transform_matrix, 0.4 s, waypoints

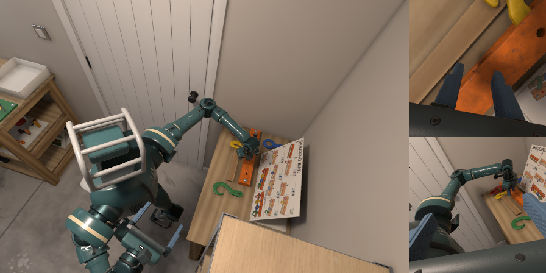R 287 -80 1345, -1 98 -20, 98 -3 -18, 110. L 403 499 931, -5 19 -98, 74 67 9, 36. Base. Camera 440 -205 2063, -22 52 -83, 87 48 7
right matrix: 0.179 0.984 -0.011 0.287 0.203 -0.026 0.979 -0.080 0.963 -0.177 -0.204 1.345; gripper: 0.110
left matrix: -0.670 0.740 -0.054 0.403 0.720 0.666 0.194 0.499 0.180 0.091 -0.980 0.931; gripper: 0.036
base: 0.000 0.000 0.000

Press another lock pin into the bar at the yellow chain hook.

right matrix: 0.179 0.984 -0.011 0.287 0.203 -0.026 0.979 -0.081 0.963 -0.177 -0.204 1.345
left matrix: -0.163 0.987 0.009 0.449 0.928 0.150 0.342 0.412 0.336 0.064 -0.940 0.936
